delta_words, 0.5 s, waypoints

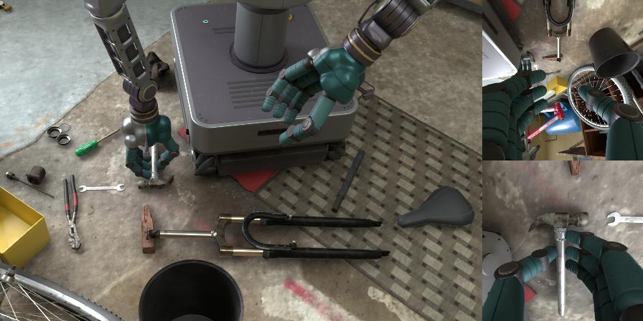R -202 1365 1123, 4 100 0, -99 4 -11, 15, tips 0 -26 230, 37 17 234, 0 17 234, -37 17 234. L 169 900 888, -56 81 -14, 9 -11 -99, 70, tips 0 50 232, 37 -48 235, 0 -48 235, -37 -47 234. Camera 1402, 5 76 65, 100 -7 0

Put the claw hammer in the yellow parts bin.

R up 8 tipaway 0 close 14t500517495i500490497m500490497r500489497 L right 0 open 1t500500500i500500500m500500500r500500500
